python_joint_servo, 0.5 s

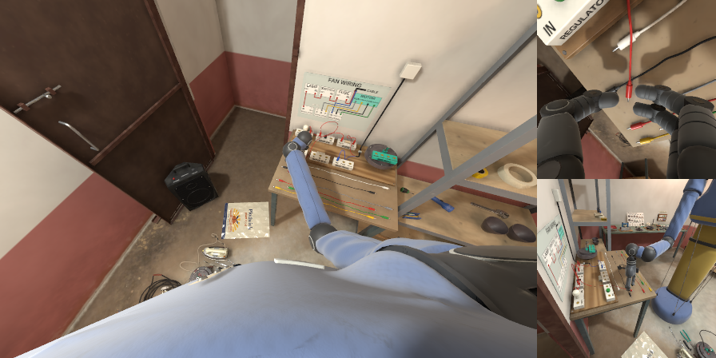R joints 18 1 -10 85 59 -103 100, 779 -206 823, 8 13 -99, -85 -51 -13, 22, tips 0 -23 159, 15 22 160, -15 21 160. Torso joints 933. Base. Camera 126 -10 1734, 53 -4 -85, -8 -100 0
arm.servo_j([0.316, 0.025, -0.180, 1.482, 1.036, -1.798, 1.752])
arm.gripper.move(0.022)
arm.move_thumb(0.000, -0.023, 0.159)
arm.move_index(0.015, 0.022, 0.160)
arm.move_middle(-0.015, 0.021, 0.160)
torso.move(0.933)
base.move(0.000, 0.000, 0.000)

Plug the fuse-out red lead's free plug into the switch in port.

arm.servo_j([0.313, -0.029, -0.109, 1.429, 1.032, -1.721, 1.706])
arm.gripper.move(0.007)
arm.move_thumb(0.000, -0.013, 0.154)
arm.move_index(0.015, 0.013, 0.157)
arm.move_middle(-0.015, 0.013, 0.157)
